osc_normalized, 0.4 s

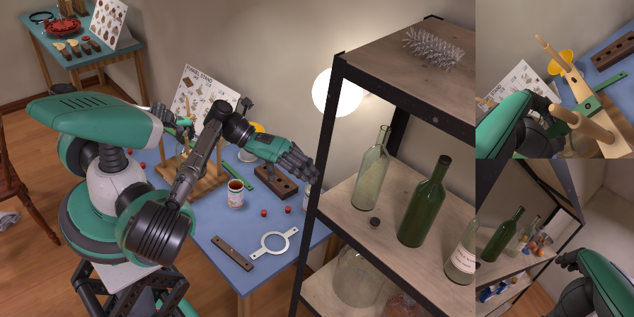R 316 -358 1380, 22 -43 -88, 40 -78 48, 96, tips 15 -12 123, 21 106 124, 4 106 125, -13 107 122, -28 104 102. L 430 348 983, 4 8 -100, -99 -15 -5, 18, tips 15 -30 123, 23 -64 125, 7 -64 125, -10 -40 61, -21 -40 55. Base. Camera -216 -829 2045, 46 59 -66, 79 -61 1

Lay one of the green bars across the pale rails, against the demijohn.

[0.000, 0.000, 0.000, 0.000, 0.000, 0.000, -1.00, 0.000, 0.000, 0.000, 0.000, 0.000, 0.000, 0.000, 0.000, 0.000, 0.000, 0.000, 0.000, 0.000, 0.000, 0.000, 0.000, 0.000, 0.074, 0.000, 0.000, 0.000, 0.93, 0.000, 0.000, 0.000, 0.000, 0.000, 0.000, 0.000, 0.000, 0.000, 0.001, -0.005, -0.025, -0.005, -0.004, -0.017, 0.000, 0.000, 0.000]
